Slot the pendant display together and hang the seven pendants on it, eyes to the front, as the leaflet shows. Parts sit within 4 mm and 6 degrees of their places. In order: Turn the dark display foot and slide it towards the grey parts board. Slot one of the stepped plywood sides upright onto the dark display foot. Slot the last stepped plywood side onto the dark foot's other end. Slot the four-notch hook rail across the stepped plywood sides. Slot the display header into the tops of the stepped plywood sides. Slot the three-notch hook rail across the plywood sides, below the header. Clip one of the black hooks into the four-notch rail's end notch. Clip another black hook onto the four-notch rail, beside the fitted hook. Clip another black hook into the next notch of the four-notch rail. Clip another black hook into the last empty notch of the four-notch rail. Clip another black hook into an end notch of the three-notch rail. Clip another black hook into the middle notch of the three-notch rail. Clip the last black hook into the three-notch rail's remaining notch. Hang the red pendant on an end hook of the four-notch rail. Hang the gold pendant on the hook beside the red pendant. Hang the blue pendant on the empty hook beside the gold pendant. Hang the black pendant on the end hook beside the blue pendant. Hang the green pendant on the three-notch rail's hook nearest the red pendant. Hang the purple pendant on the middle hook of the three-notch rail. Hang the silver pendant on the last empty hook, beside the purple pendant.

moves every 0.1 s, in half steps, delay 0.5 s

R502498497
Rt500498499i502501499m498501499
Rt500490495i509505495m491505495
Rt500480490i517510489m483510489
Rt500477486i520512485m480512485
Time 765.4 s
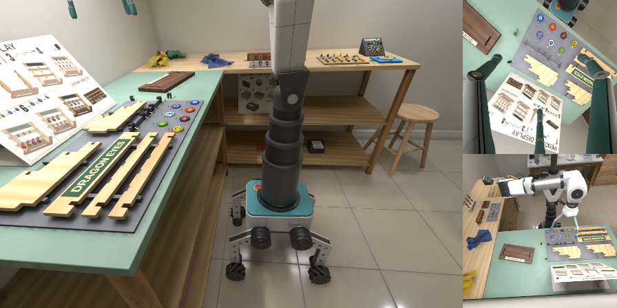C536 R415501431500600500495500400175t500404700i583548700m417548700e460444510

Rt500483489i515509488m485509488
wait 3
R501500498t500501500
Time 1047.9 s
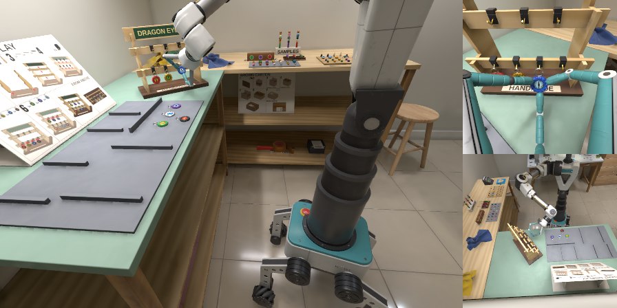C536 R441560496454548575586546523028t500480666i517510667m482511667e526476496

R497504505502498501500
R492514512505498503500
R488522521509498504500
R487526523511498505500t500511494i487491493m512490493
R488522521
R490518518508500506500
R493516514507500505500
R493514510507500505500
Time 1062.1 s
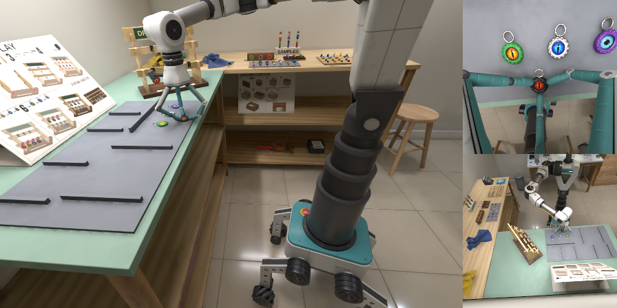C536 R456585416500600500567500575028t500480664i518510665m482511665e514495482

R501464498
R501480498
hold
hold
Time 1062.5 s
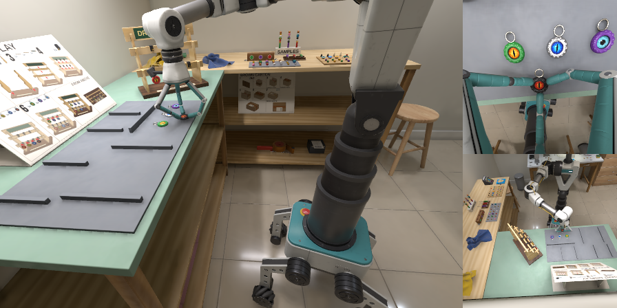C536 R456581416500600500567500575028t500480664i518510665m482511666e514492482

hold
Rt500518490i475487485
R502496501502500501500t500517492i477488487m523487486
R502494511506506502500t500514493i480490489m520488488
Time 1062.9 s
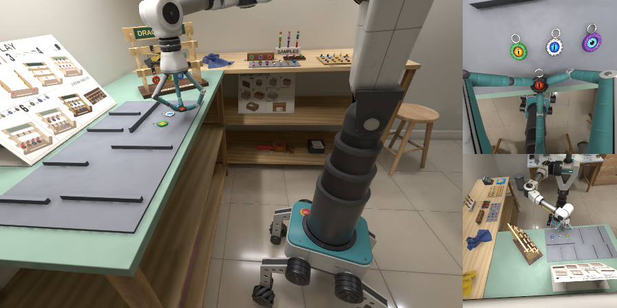C536 R456576416500600500567500575028t500480664i518510665m482511666e514490482

R501492527513512506500t500512494i482491490m518490489e504478505
R499488550521520512500t500511495i483492491m517491490
R497484575528528519500t500510496i484492492m516491491
R497478604537538528500i485493492
R498474631544548535500t500509496i485493493m515492492
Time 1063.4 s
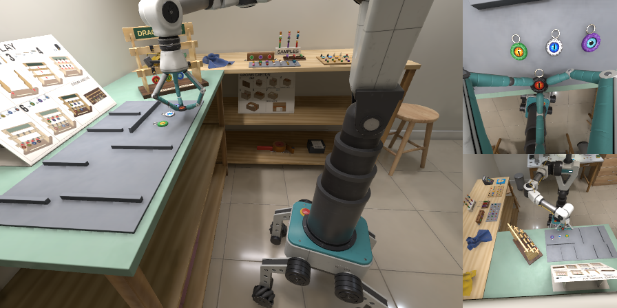C536 R456575416500600500567500574028t500480664i518510665m482511666e514489482

R498472651548552543500t500509496i486494493m514493492
R499470669549554548500
R500470677549552553500
R500470684548550557500e537468538
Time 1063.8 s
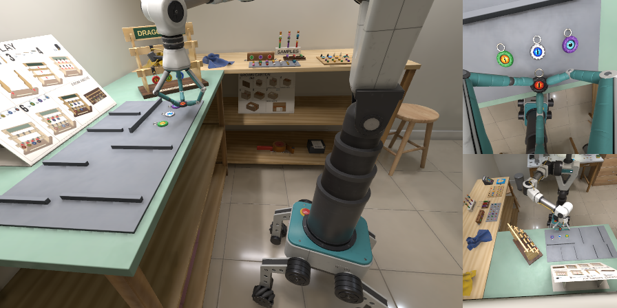C536 R455574428492599514576497564028t500480665i518510666m482510666e516483485

R502470685544544559500t500508497m514493493e544474545
R504472682540538561500e546486546
R504472668534532557500e546496546
R505476646527524550500e544502542
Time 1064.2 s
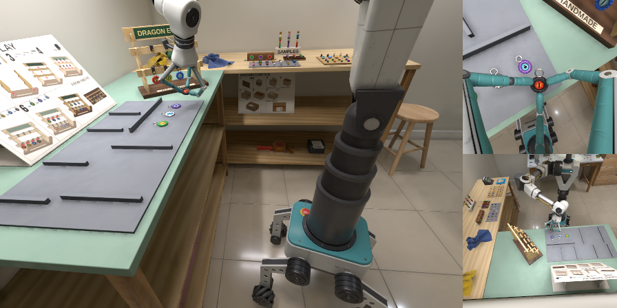C536 R453569455477588542591504540028t500480665i518510666m482510666e521475491

R504480612520518538500
R504486580515512527500
R505492547
hold
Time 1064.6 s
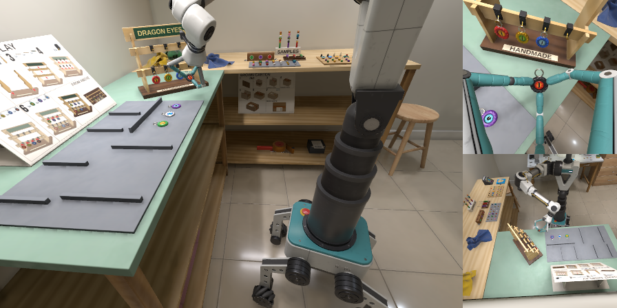C536 R453564485465567566594527523028t500480665i518510666m482510666e528472498

R501496506502500504500
hold
hold
hold
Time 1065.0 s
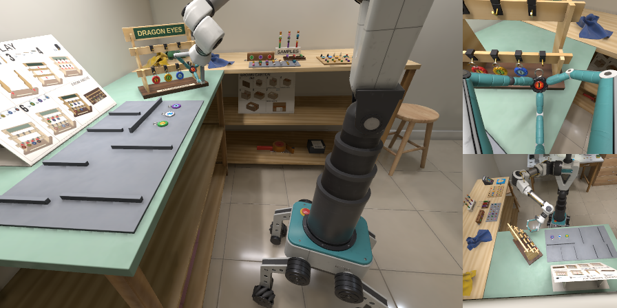C536 R452561501460554574589542518028t500480665i518510666m482510666e533473502

hold
Ri486495493
hold
hold
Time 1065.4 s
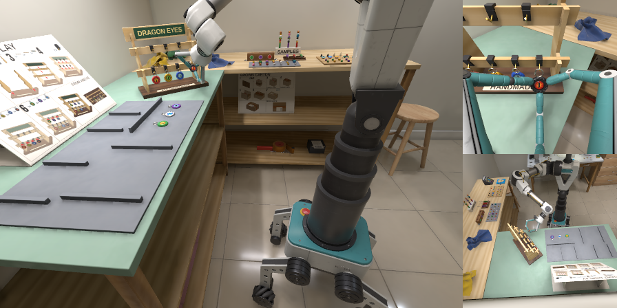C536 R452560502459552575588543519028t500480665i518510666m482510666e533473503

R498506506503500502500
R493514514509500504500
R488522521513498506500
R486524524514498507500
R488522521514498507500
R492520519
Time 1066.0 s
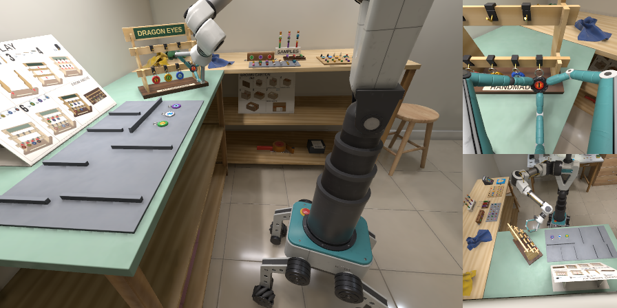C536 R452560502459552575588543519028t500480665i518510666m482510666e533473503

R493516514509500504500
R492512512508500503500
R495508507
R498502503503500502500
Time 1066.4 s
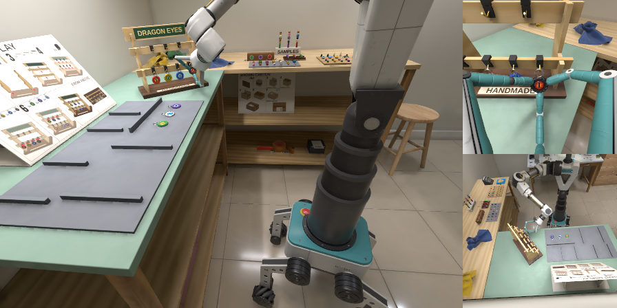C536 R450564506457546578587545522028t500480665i518510666m482510666e531476501

hold
hold
hold
hold
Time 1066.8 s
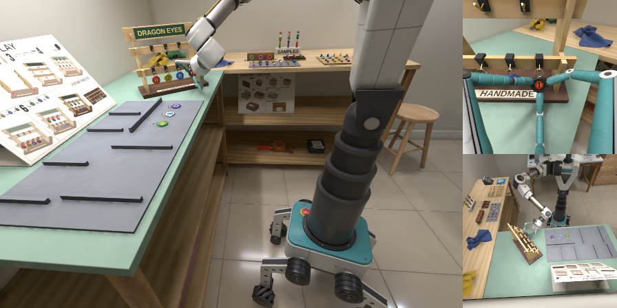C536 R449566509456541579586545524028t500480665i518510666m482510666e530479500

Rt500505498i491497497m509496496
R501494498t500501500i498499500m502499500
Rt500499500i501500500m499500500
R500492500t500498500i502500500m498500500
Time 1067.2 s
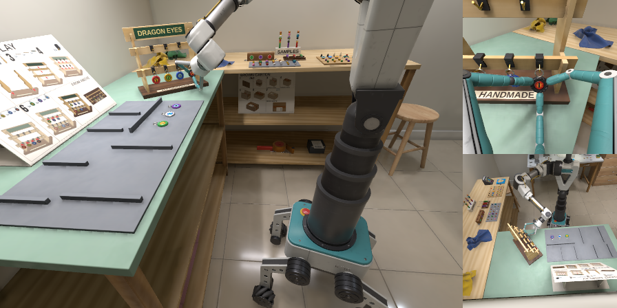C536 R449566509455541580586546525028t500480665i518510666m482510666e530479500

Rt500498500i503501500m497501500
Rt500496500i504502500m496502500
Rt500496501i503502501
R503496495i502501501m498502501
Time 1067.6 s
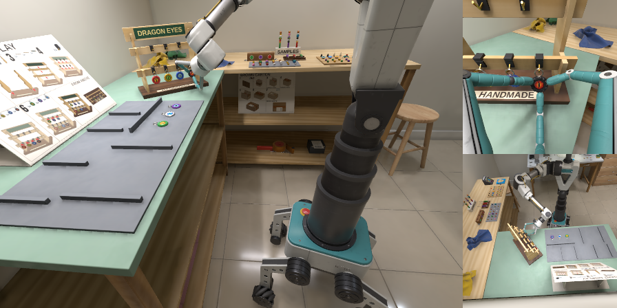C536 R449566509455541580586546525029t500479666i518511666m482511666e530479500

R510490482m499501501
R518482466t500499501
R522476457i501501500
R522476457
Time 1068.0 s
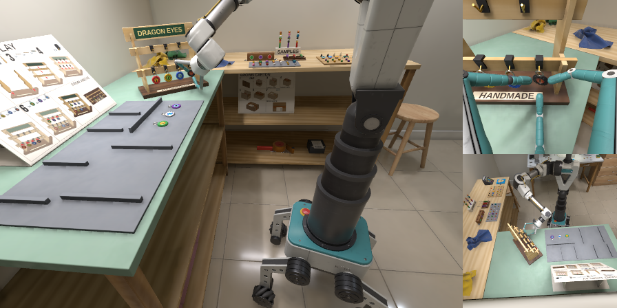C536 R448566510455541580586546525037t500475666i522513666m478512667e530479501

R516482470
hold
R506494492
hold
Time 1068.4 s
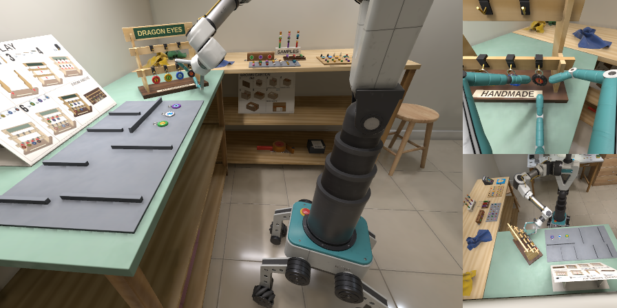C536 R450564506455541580586546525040t500473667i523513667m477513667e529478500

hold
hold
hold
hold
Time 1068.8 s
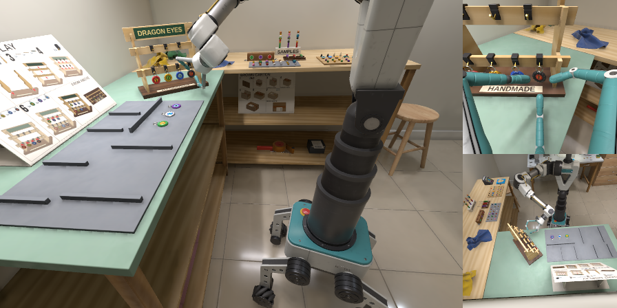C536 R452562503455541580586546525041t500473668i523514667m477513667e529477499

hold
hold
hold
hold
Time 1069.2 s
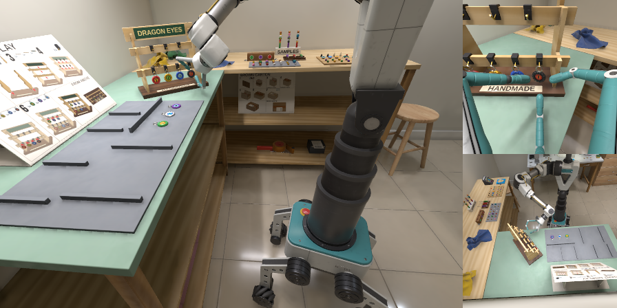C536 R452562503455541580586546525041t500473668i523514667m477513667e529477499

hold
R495508507498494499500t500501500i499499500m501499500
R492520516498490499500t500507500i495497500m506497500
R487528523498486499500t500512500i490494500m510494500
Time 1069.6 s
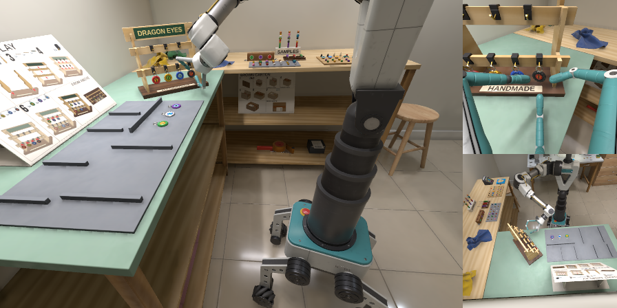C536 R452562503455541580586546525041t500473668i523514667m477513667e529477499

R486528524498486499500t500507500i494496500m506497500
R492518516t500503498i496497498m504498498
R495508511t500502500i499499500m502499500e509500508
R494502508t500502499i498499499m502499499e505498506
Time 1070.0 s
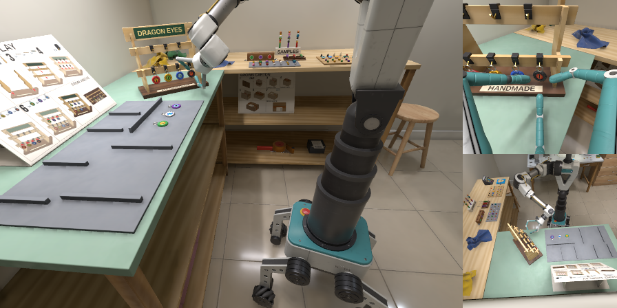C536 R452563503454541579585545526036t500476668i522513667m479512667e530477500

R491498513t500506497i493496497m507496497e502498501
R488498514t500501501i499500501m501499501
R491496513t500501501i499500501m501499501
R493496510t500498502i502501502m497501502
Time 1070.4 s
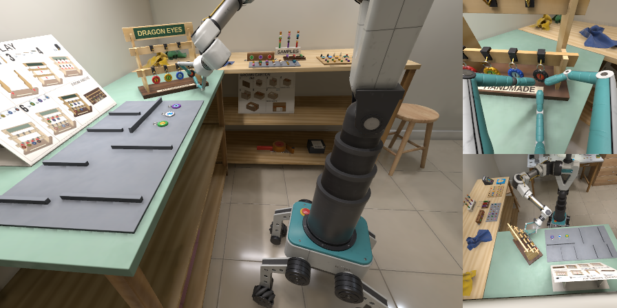C536 R450567507450542575584545531019t500484666i514508666m486508666e532478502

R494498508
R498498503i500500501m499501501
R502498497i500500501
R508498488
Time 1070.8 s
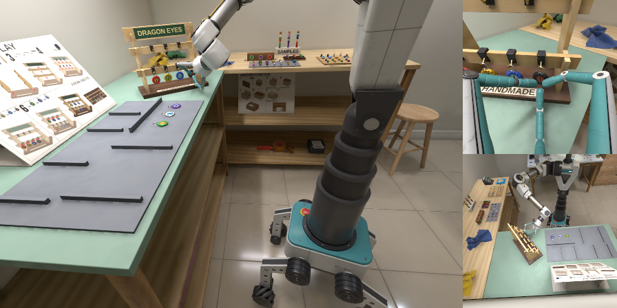C536 R448568509450542575584545531013t500487667i511507666m490506667e532478503

R512498479t500497500i503502501m497502500
R516496472t500491500i508505500m492504500
R519496469t500487500i512507500m488507500
R520496470t500489500i511506500m490506500
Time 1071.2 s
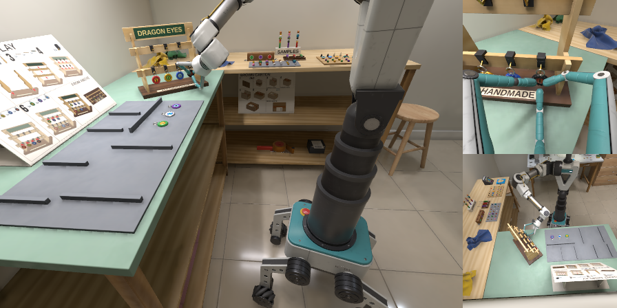C536 R447567510450542575584545531014t500486667i511507667m488507668e532478503

R518498474i506503500
R514498480
Rt500499500
hold
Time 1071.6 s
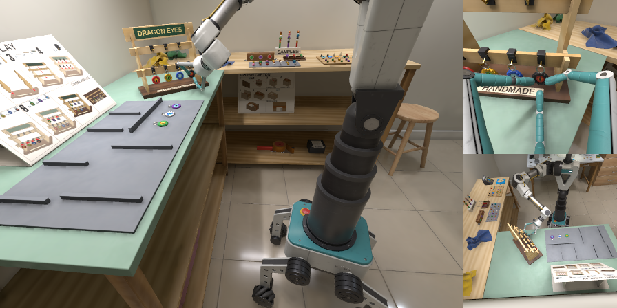C536 R449567507450542575584545531033t500477667i519511668m480511668e532478502

hold
hold
R497492479496498495500
R494486459492496487500
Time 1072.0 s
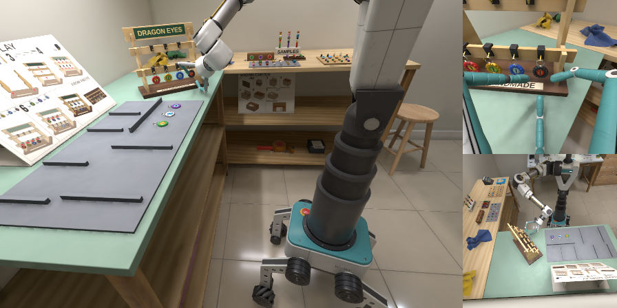C536 R452568504450542575584545531045t500471667i525514668m475515668e531478502

R486478428488494475500
R481476397483492464500e470468465
R473480365478486454500
R470486342476480447500
R468494323471474444500
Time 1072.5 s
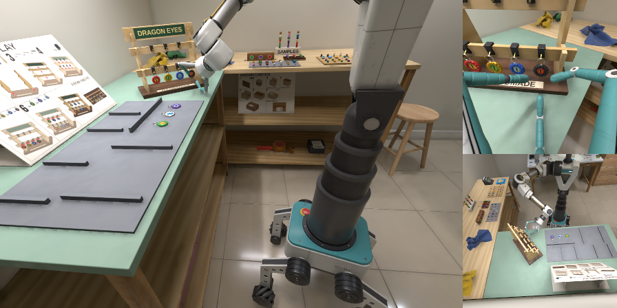C536 R451567501450545574585544531046t500471667i525514668m475515668e531477501

R467500318467468441500
R466504315463464441500
R468508316460458441500
R470510317456454444500
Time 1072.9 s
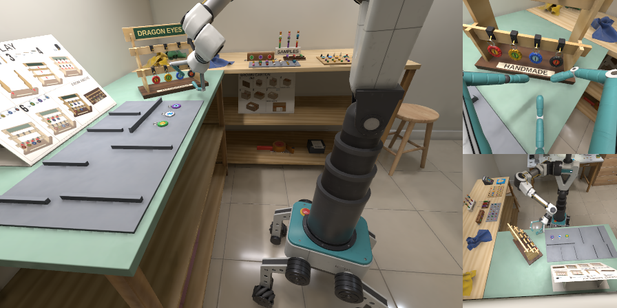C536 R448566483457562566590527533046t500471667i525514668m475515668e525473495

R469510322454450447500
R474512332452450453500
R475512348453452458500
R481510371459458467500
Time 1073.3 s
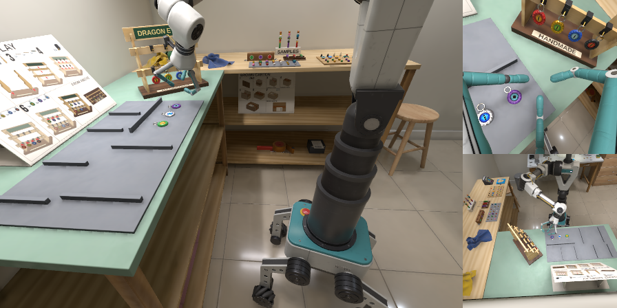C536 R444568454471583547589505546046t500471667i525514668m475515668e517474484

R486508393465464474500
R491506421474474482500
R495504443482482488500
R498502467490490493500
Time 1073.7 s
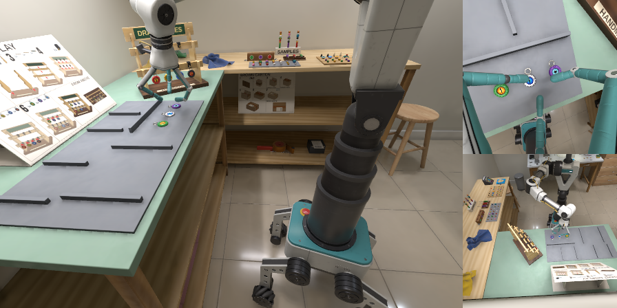C536 R441571426488597520574496567046t500471667i525514668m475515668e510482475

hold
R500498493
hold
hold
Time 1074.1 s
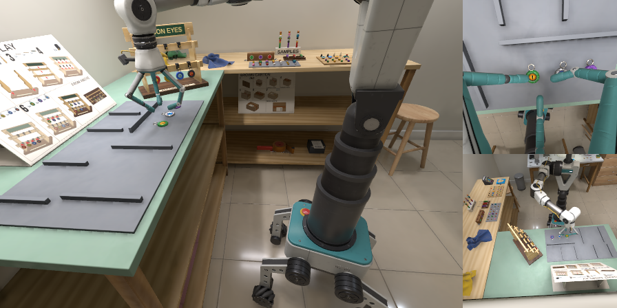C536 R439573411499600503562499578046t500471667i525514668m475515668e506489468

hold
hold
hold
hold
R499512497500496500500
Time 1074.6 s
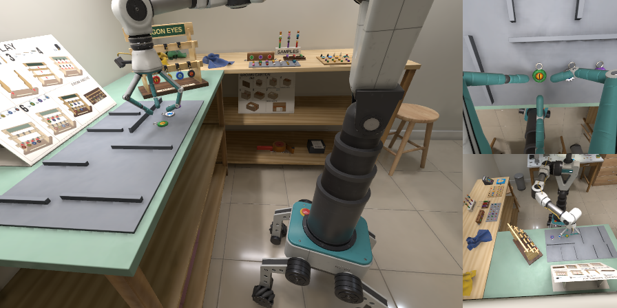C536 R439573408500600500560500580046t500471667i525514668m475515668e506490466

R499526497500492500500
R501544496498490499500
R501552496498488499500
R501548496500490500500
R499536497
R501528496
R502522497
hold
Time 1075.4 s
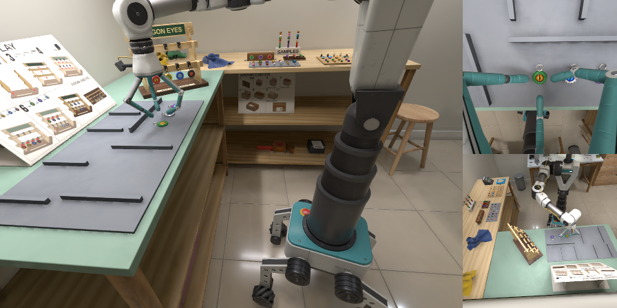C536 R439577408500600500557500582046t500471667i525514668m475515668e506493466

R501508498
R501502498
Rt500503500i497499500m503498500
Rt500508501i492496500m507496500
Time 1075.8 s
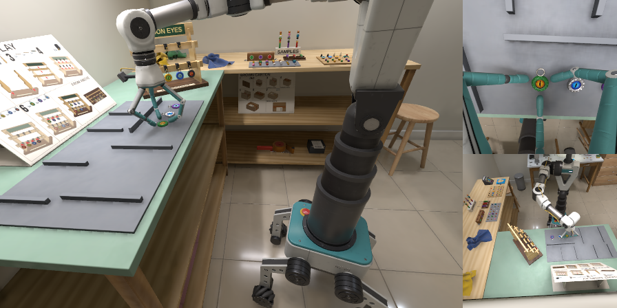C536 R439584408500600500554500584046t500471667i525514668m475515668e506496465

Rt500504500i498499499m502499499
Rt500507497i492495496m508495496
Rt500515492i482489490m518489490
Rt500521488i476486486m524486486
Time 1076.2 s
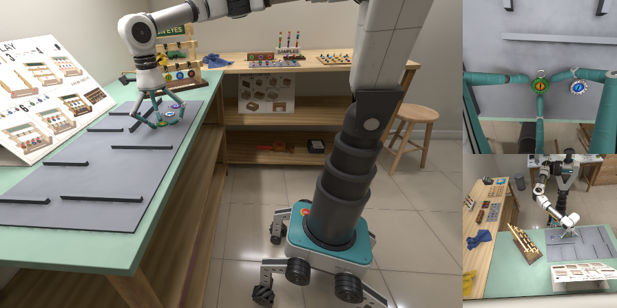C536 R439585408500600500554500584046t500471667i525514668m475515668e506496465

Rt500516491i479489488m521488488
R501494498i478488488m522488488
R501486498t500517491i477488487m523487487
R501470498t500517490i477488486m523487486
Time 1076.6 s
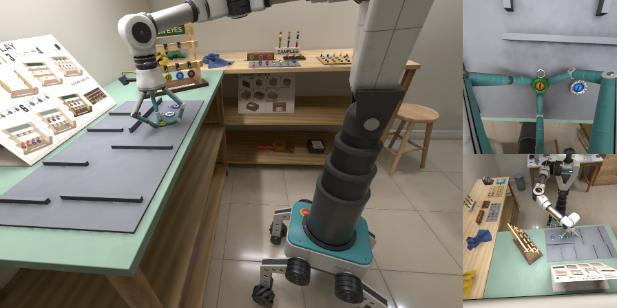C536 R439585408500600500554500584029t500479665i518510665m481511665e506496465

R501452498t500518490i476487485m524487485
R502444497i476488486
R502448497t500517491i477488486m523487486
R502464497
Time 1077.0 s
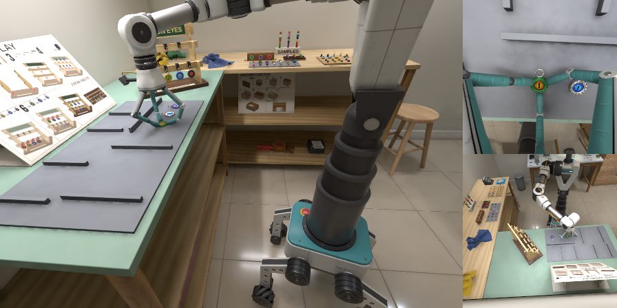C536 R439585408500600500554500584028t500480665i518510666m482510666e506496465

R501478498t500516492i477489487m522488487
Ri478489487
hold
hold
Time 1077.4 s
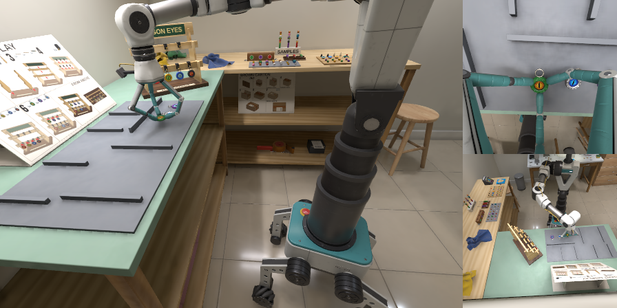C536 R439578408500600500554500584028t500480665i518510666m482511666e506493466

hold
R498492511502504504500t500513494i480491489m519489489
R492486526507510507500t500511495i482492490m518490490
R488474550514518515500i483492491m517491491e510466524
